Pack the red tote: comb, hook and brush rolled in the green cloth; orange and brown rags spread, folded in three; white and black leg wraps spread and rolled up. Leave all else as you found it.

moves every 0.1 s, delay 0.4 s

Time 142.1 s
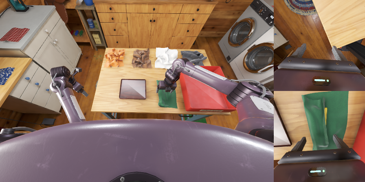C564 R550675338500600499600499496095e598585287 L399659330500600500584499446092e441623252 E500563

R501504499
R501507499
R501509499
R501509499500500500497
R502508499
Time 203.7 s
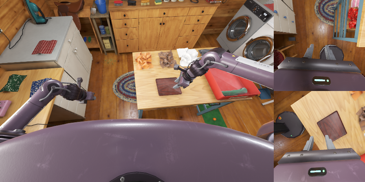C563 R565650339483597514536493593040e620557273 L418662319500597526600500499039e378590237 E500563

B503543431
B503545428
B503546424
B504547422
B504549420
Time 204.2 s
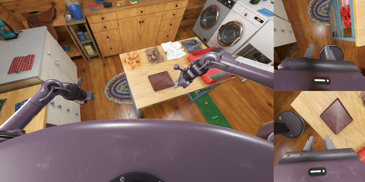C563 R565650339483597514536493593040e620557277 L418662319500597526600500499039e380590234 E500563

B504550418
B504550417
B504551417
B503551418
B503550418
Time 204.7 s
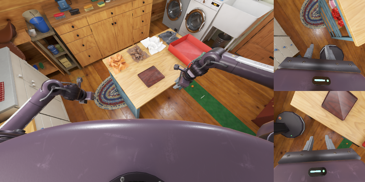C563 R565650339483597514536493593040e619557274 L418662319500597526600500499039e378591237 E500563

B504549419
B504548421
B503547423
B503545426
B503543429
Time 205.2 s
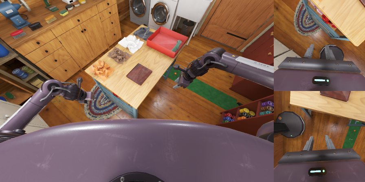C563 R565650339483597514536493593040e620557274 L418662319500597526600500499039e379591238 E500563

B503541433
L501499499 B502539437
B502536442
B502532447
B501529453
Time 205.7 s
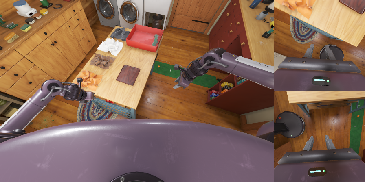C563 R565650339483597514536493593040e620557274 L418662319501597526600500499039e379591237 E500563

B501525458
B501522464
B500518470
B500514477
B500510483
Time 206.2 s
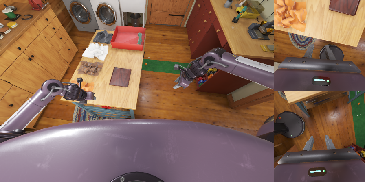C563 R565650339483597514536493593040e620557273 L418662319501597526600500499039e379591237 E500563

B500506490
B500503496
B500504500
B500508501
B500513500
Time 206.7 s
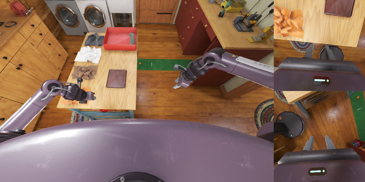C563 R565650339483597514536493593040e620557273 L418662319501597526600500499039e379590237 E500563

B500519500
B500525500
B500529500
B501534499
B501538499
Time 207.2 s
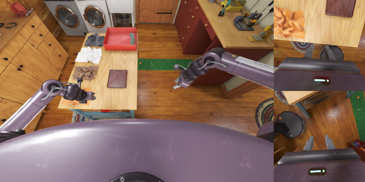C563 R564650339482597514536493593040e620557273 L417662319500597526600500499039e378590237 E500563

B500542499
B500546500
B500550500
B500554500
B501557499
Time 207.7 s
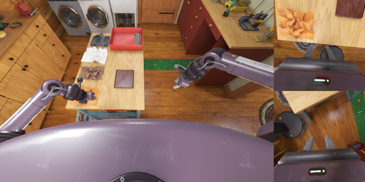C564 R564650339482597514536493593040e619557273 L418662319500597526600500499039e378590237 E500563

B501559499
B500561500
B500562500
B501564499
B501565499
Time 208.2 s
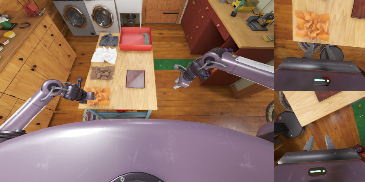C563 R565650339483597514536493593040e619557273 L418662319500597526600500499039e378590237 E500563

B501566500
B501566500
B500565500
B500564499
B501562499
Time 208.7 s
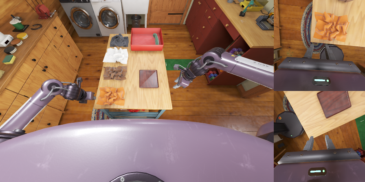C563 R562650341482597515536492593040e614558280 L415661322500596527600501499039e373591242 E500563

B500559499
B499556499
B500554499
B501552500
B500549500
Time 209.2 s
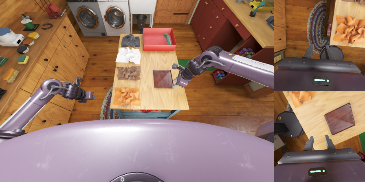C563 R562650341483597514536493593040e619558279 L416662321500596526600500499039e379591241 E500563

B500545500
B501543502
B501537500
B501531499
B501526499
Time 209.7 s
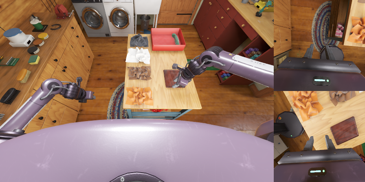C563 R564649343483597515536492593040e619559282 L417662323501596526600499499039e380592245 E500563

B500521499
B499516499
B499511500
B500506500
B500502499
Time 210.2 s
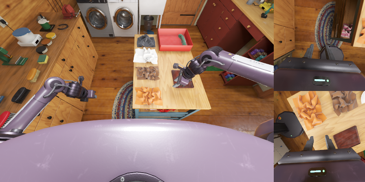C563 R565650343483597514536493593040e619559281 L418662324501597526600500499039e381594245 E500563

B500503494
B500507487
B501512480
B501517474
B501521468
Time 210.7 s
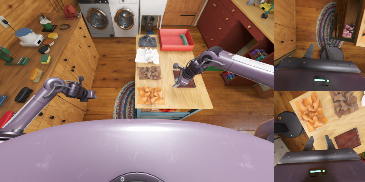C563 R565650344483597514536493593040e618559282 L418662324501597526600500499039e380594246 E500563

B501524461
B501527455
B502531450
B502534445
B503537440
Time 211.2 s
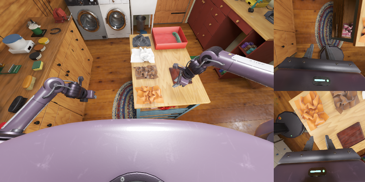C563 R565650344483597514536492593040e618559283 L418662324501596526600500499039e380593246 E500563

B503540435
B503542431
B503544428
B504546425
B504548422
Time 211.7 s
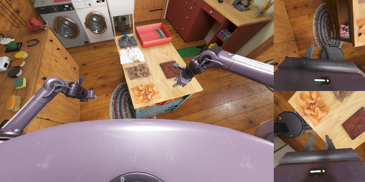C563 R565650344483597514536493593040e618559286 L418662324500597526600500499039e381594243 E500563

B504549420
B505550419
B505551418
B505551417
B505551417
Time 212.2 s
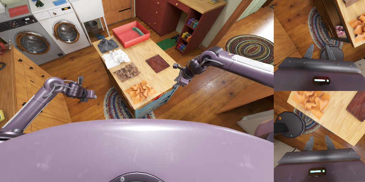C563 R565650344483597514536493593040e618559283 L418662325500597526600500499039e380594246 E500563

B505551417
B504550419
L500502503 B504548421
B504547423
B504546425
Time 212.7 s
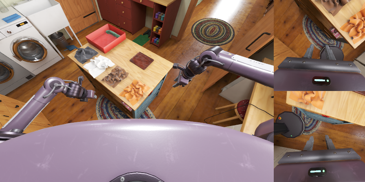C563 R565650344483597514536493593040e618559283 L418662325501597526600500499039e380594246 E500563

B503543429
B503541433
B503539437
B503536441
B502532447
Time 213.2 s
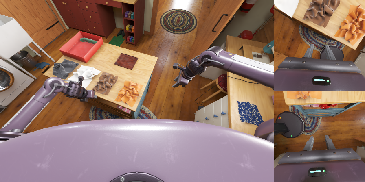C563 R565650344483597514536493593040e618559283 L418662325501597526600500499039e380594246 E500563

B502529452
B501526458
B501523463
B501519469
B501515476
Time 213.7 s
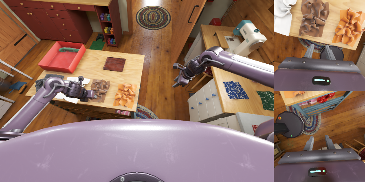C563 R565650344483597514536493593040e618559283 L418662324501597526600500499039e380594246 E500563

B500511483
B500506490
B500503496
B502508499
B505520500
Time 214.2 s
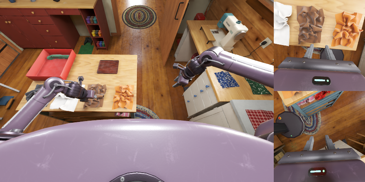C563 R565650344483597514536493593040e619559282 L418662324501597526600500499039e380594246 E500563

B509534499
B511544499
B512549499
B513549499
B512545499
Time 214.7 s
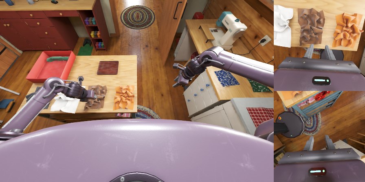C562 R563651345482597515536493593040e614559284 L416661325500596526600501499039e376594247 E500563

B509535499
B505521499
B502507500
hold
hold
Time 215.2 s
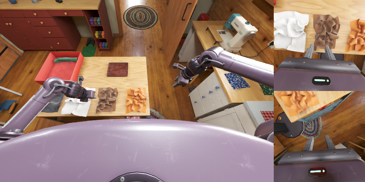C563 R566650344483598514536492593040e621559281 L419663324501597526600499499039e382593245 E500563

hold
hold
hold
hold
hold
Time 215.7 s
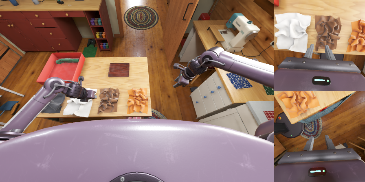C563 R564650344482597514536493593040e617559283 L418662324500596526600500499039e378594246 E500563

hold
hold
R498503500500502500500 L505502501
R494505498499503500500 L508503500499500500500
R490507495499505500500 L511505499
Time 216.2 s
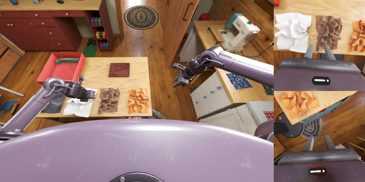C563 R565650344483597514536493593040e618559282 L418662324501597526600500499039e380594246 E500563

R488509492499507500500 L515506498499500499500
R485511489498509500500 L519507496498500499500
R483512487498511500497 L523508495e501501498
R481514486498512501500 L525509495498499500500e500500501
R480515486498513501500 L527510494498499500497e499499504
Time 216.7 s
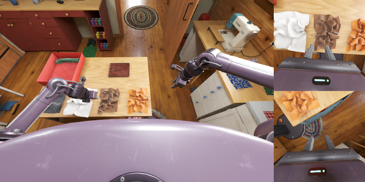C563 R560653340484598515544494589040e618560283 L424664323501597525600499498039e382596247 E500563

R479516486498513500500 L527512494498499499500e502502502
R479517485497513500500 L526512494498499499500
R480517485497513501500 L526513494497500499500
R480518486498513501500 L526513494
R480519486498513500500 L526513494498499500500
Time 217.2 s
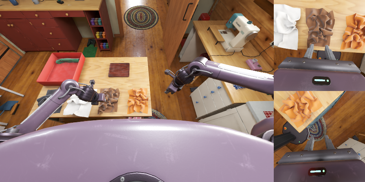C563 R550659333487598515563497578037e614565286 L437668319502598522600499499039e385600252 E500563

R481519486498513500497 L526514495498499500500
R481520486498513500497 L526515496498500499500
R481521487497513500500 L525517496498500499500
R482522487497513501500 L524517496498499499497
R483523488498513501500e490514502 L524518496498500500500
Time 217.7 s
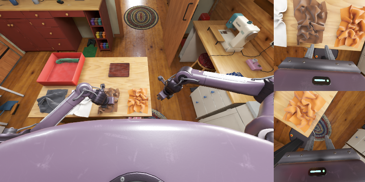C563 R539668324489599514580500559037e609573290 L451674315502598518600498500036e395608254 E500563

R484524489498513500500e489515502 L523519496498500500500
R484524489498513500500e489516500 L522519497498499499500
R485526490498513501500e489517498 L522520497498499499500
R486527491498513501500 L521521498498500499500
R488526492498513500500 L519521499498500499500
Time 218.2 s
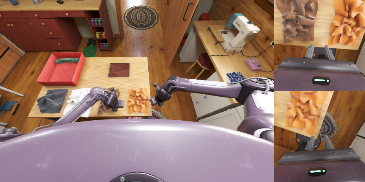C563 R529680317492599511593503537034e601582294 L465683311503599514600497501034e403614256 E500563

R490524494498511500500 L516520499
R493522496498509500500 L513518500499500500500
R494519497499508500497 L511515500
R496515499499506500500 L508512501499500499500
R498511500500504500500 L505509501
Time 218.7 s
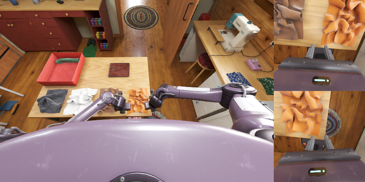C563 R522693311494599509599505513034e593591294 L476694309504599510600495502033e409617258 E500563

R498506500500502501500 L503505502
L501503502
R500502502500500500500
hold
hold
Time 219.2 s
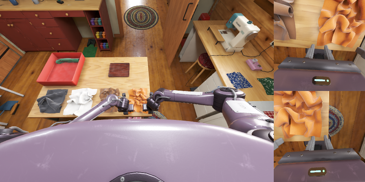C563 R520699310494599509600505503031e590596292 L480699309505599509600495502033e412618260 E500563

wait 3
R499503503 L500502502
R499504504 L499503503
R499503503 L499503503
hold
L500502502
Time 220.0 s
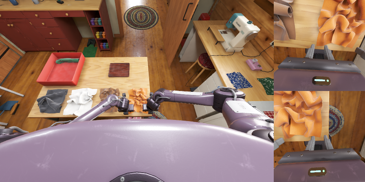C563 R520700310494599509600505503031e589596292 L479699309505599509600495502033e412618260 E500563

hold
R500503501 L500503502
R499506501 L500506501
R499510501 L500509501
R499511501 L500511502
R499511501e499501499 L500511502
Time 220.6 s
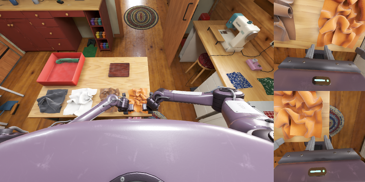C563 R520700311494599509600505503031e589596293 L479700310505599509600495502033e412618261 E500563

R498512501 L500511501
R499512501 L500511502
R499511500 L499511502
R499511501 L500511502
R498512501 L500511501
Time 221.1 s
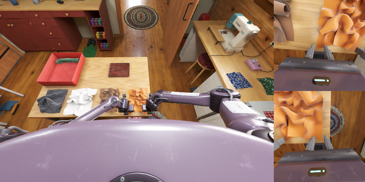C563 R519705311494599509600505503031e586597293 L479705309505599509600495502033e412617262 E500563

R499511501 L500511501
R499507501
L500504502
hold
hold
